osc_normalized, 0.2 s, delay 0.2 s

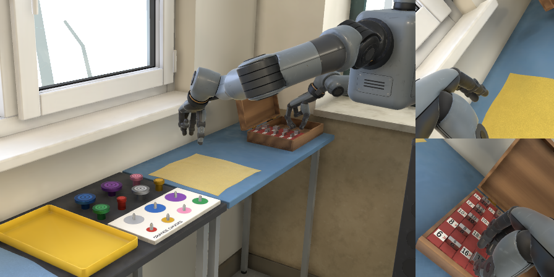R 478 -200 73, -4 -1 -100, 98 22 -5, 17, tips 17 32 123, 25 66 124, 6 65 124, -13 42 56. L 551 286 121, 1 0 -100, -91 40 -1, 83, tips 17 3 124, 28 -95 127, 6 -98 125, -13 -40 67. Base. Camera -543 1459 618, 63 -71 -30, -74 -67 3

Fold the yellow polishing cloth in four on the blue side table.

[-0.038, 0.300, -0.007, 0.013, -0.003, 0.125, 0.49, 0.000, -0.010, 0.006, 0.000, 0.009, 0.000, 0.000, 0.011, 0.006, 0.000, -0.002, 0.013, 0.056, -0.010, -0.072, 0.001, 0.001, -0.201, -0.45, -0.003, -0.017, -0.002, -0.002, 0.020, 0.002, 0.000, 0.028, 0.000, 0.000, 0.000, 0.000, 0.000, 0.000, 0.000]
